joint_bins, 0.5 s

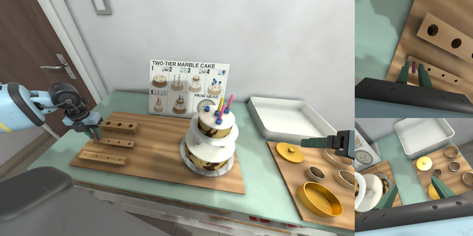R joints 99 58 -45 136 66 -103 64, 477 -266 226, 60 0 -80, -1 -100 -1, 88. L joints 133 89 -109 115 -93 85 -131, 394 480 57, 0 0 -100, 39 -92 0, 23. Torso joints 366. Base. Head 20 43. Camera 207 28 473, 69 25 -68, 34 -94 0

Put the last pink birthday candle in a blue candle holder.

128 128 128 128 128 128 128 204 125 127 126 127 126 124 128 54 128 128 128 128 128 128
